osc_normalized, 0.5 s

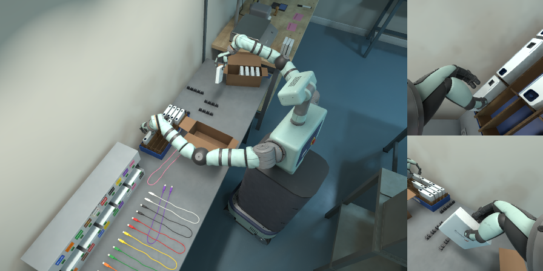R 645 -177 255, -25 44 -86, 94 33 -10, 18, tips 13 24 104, 20 54 106, 5 54 105. L 700 416 116, 0 -2 -100, -97 -24 1, 32, tips 12 -17 104, 20 -61 105, 5 -62 106. Base. Camera -84 922 1348, 35 -46 -81, -77 -64 3

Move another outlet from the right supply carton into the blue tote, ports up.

[-0.005, 0.728, 0.002, 0.387, 0.273, -0.279, 0.92, 0.000, 0.000, 0.000, -0.002, -0.007, -0.003, 0.000, 0.000, 0.000, -0.077, -0.120, 0.117, -0.440, 0.027, 0.075, 0.20, 0.000, 0.000, 0.000, 0.000, 0.000, 0.000, 0.000, 0.000, 0.000, 0.000, 0.000, 0.000]
